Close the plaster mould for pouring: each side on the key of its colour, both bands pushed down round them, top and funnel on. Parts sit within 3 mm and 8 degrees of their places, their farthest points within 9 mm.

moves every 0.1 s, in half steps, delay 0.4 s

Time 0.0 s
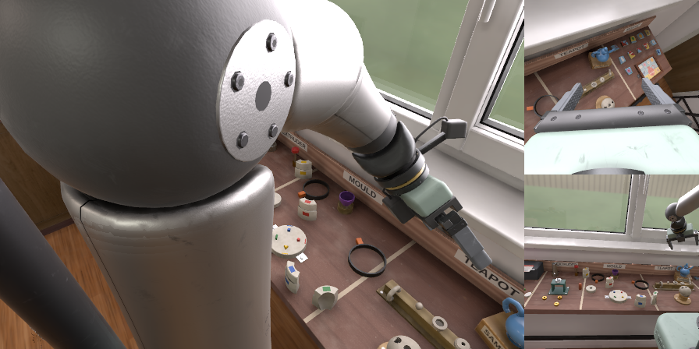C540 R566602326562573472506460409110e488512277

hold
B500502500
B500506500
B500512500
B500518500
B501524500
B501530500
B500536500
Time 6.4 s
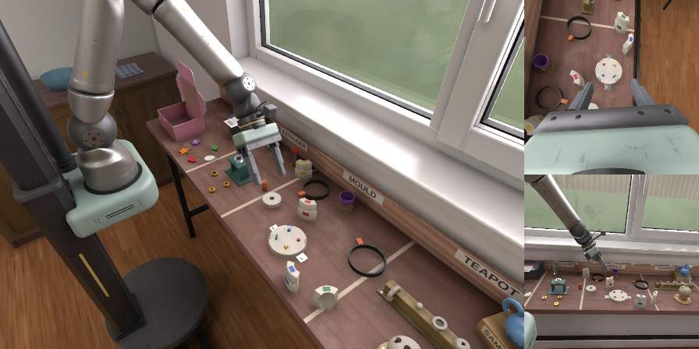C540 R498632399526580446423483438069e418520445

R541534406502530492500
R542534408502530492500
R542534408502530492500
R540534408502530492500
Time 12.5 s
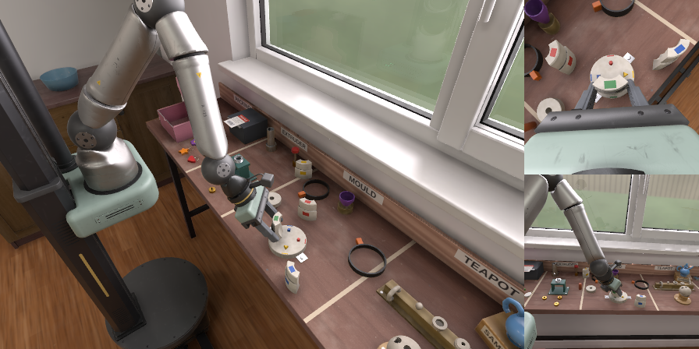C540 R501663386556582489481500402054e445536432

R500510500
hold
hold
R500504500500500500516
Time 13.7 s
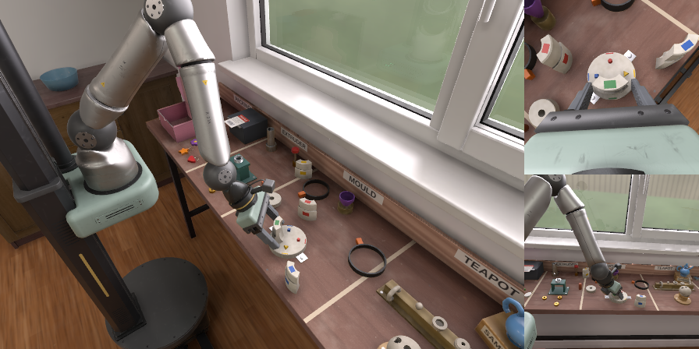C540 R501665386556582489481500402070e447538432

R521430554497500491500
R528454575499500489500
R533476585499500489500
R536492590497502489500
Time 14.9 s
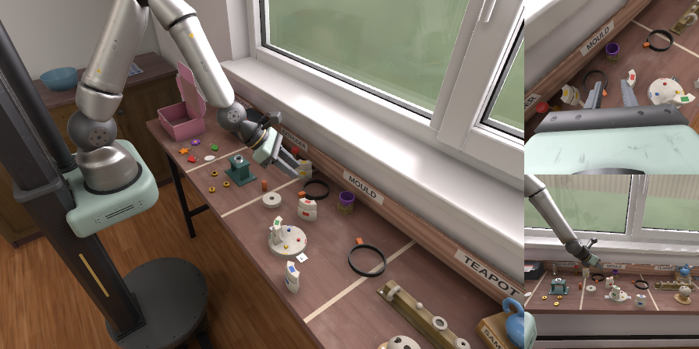C540 R516643426572568485480500402033e428529461

R524520566498500491500
R516514543
hold
R499502502
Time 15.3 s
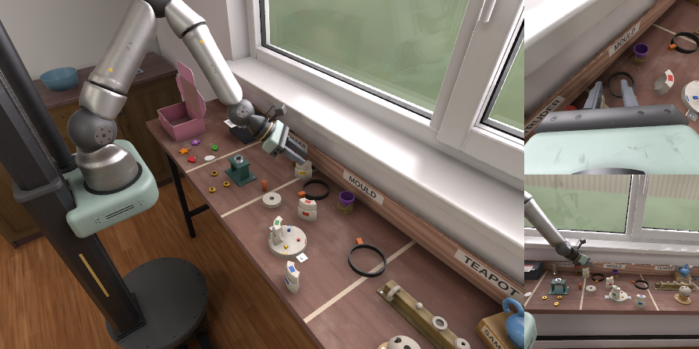C540 R524649448578561484480500402033e428543485

R500500500
hold
R500508500
R498522501501500498500
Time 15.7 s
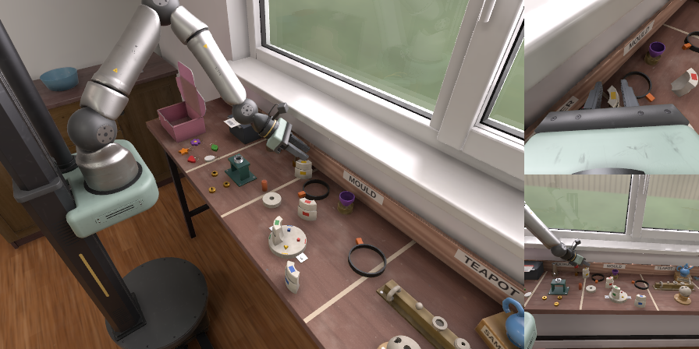C540 R526651453579559484480500402033e427548491

R498530501
R499532502
R500526500
R500516500
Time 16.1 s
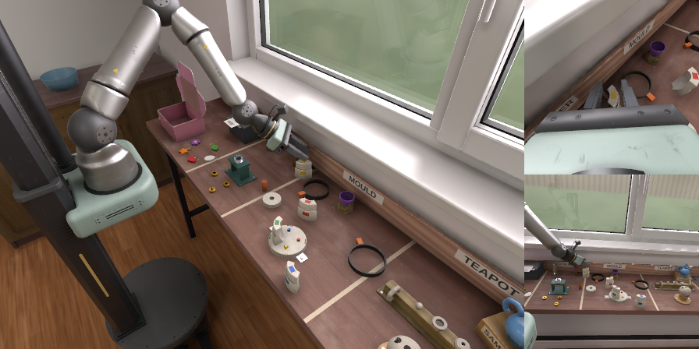C540 R526653453579559484480500402033e428550492

R500508500
hold
hold
R500500500500500500466
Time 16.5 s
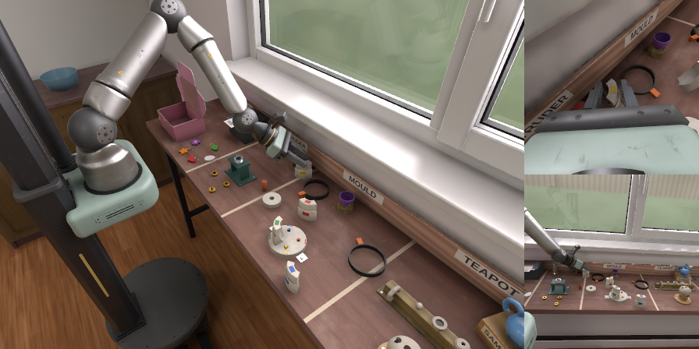C540 R526658453579559484480500402033e430555494

hold
hold
hold
R499496498
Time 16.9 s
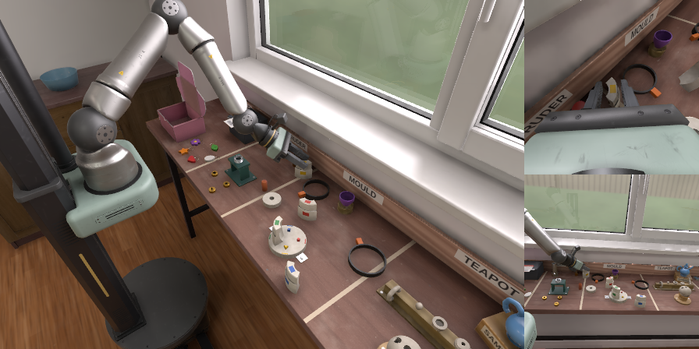C540 R526659453579559484480500402020e430555495

R497476491e494474484
R494454477e489454467
R488444450e490442449
R483444426e497438434
R480450415e501440427
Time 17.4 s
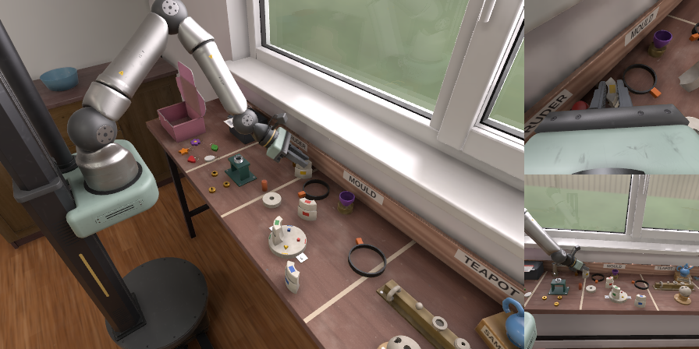C540 R525658453579559484480500402019e430553493

R479456410e500448425
R480458408e498454424
R478460408e496456422
R478466408e496462422
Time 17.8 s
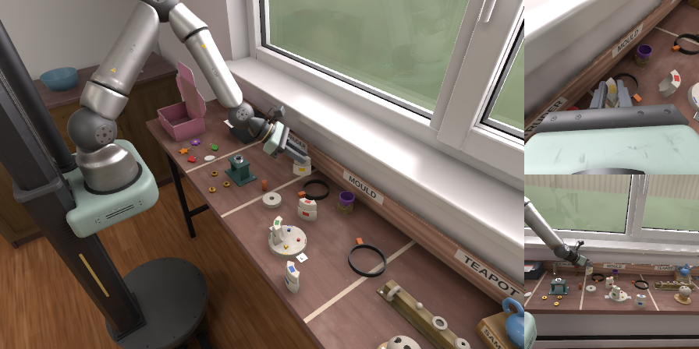C540 R522646440579559484480500402019e429540480

R476470405
R476472405
R477476403
R477482403
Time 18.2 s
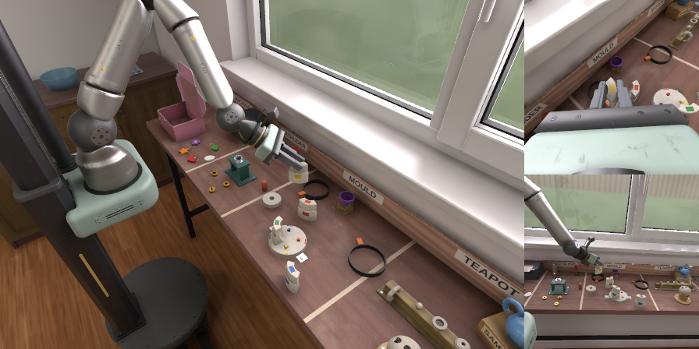C540 R518638423580558484480501402019e428532467

R477490403
R477504403
R478522408
R483552430
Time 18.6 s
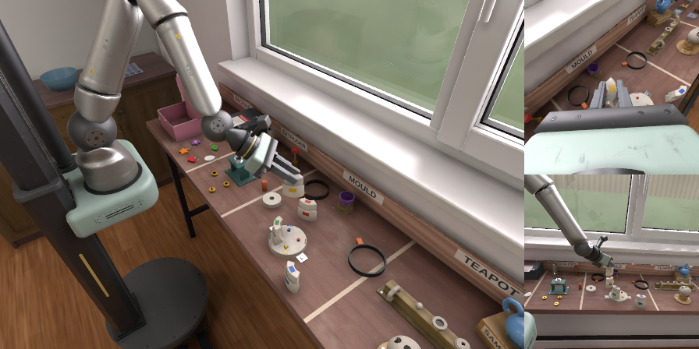C540 R512631398580558484480500402019e428525447

R490576457
R496578480
R498564493
R500536500
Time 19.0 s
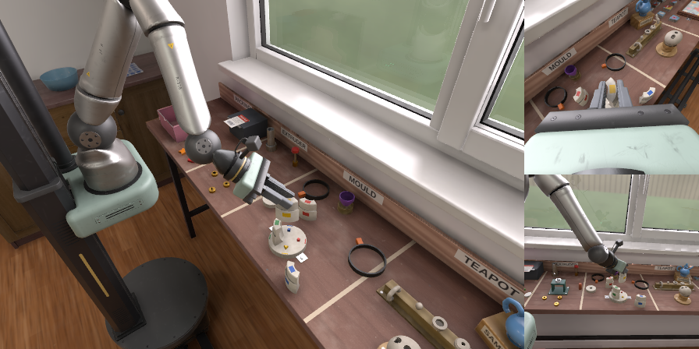C540 R507634377580558484480501402019e438530436

hold
hold
hold
R501504511499498502500
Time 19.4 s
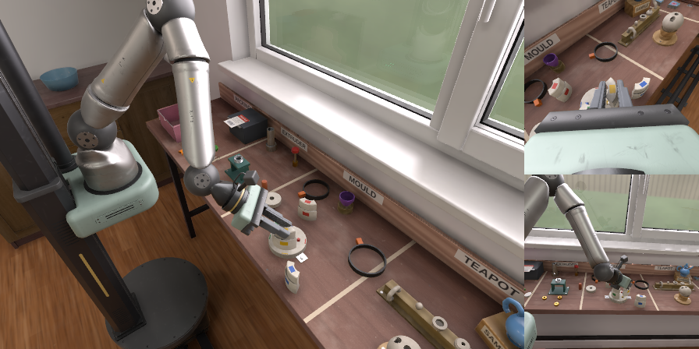C540 R506649374579559484480500402019e450542435

R504508522
R504508522498498499500
R502508515
R502508509
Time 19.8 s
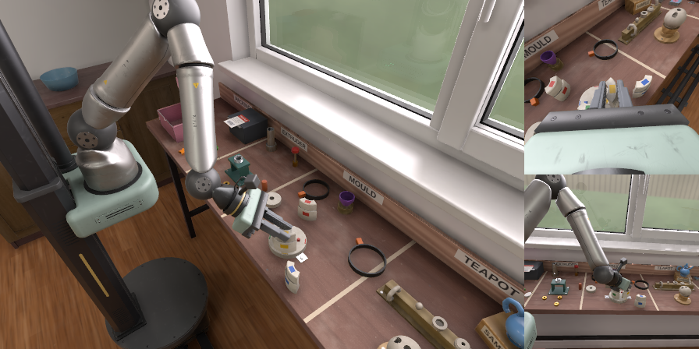C540 R506650374579559484480500402019e450542435

R502510507
R501510502
R500510500
R500510500
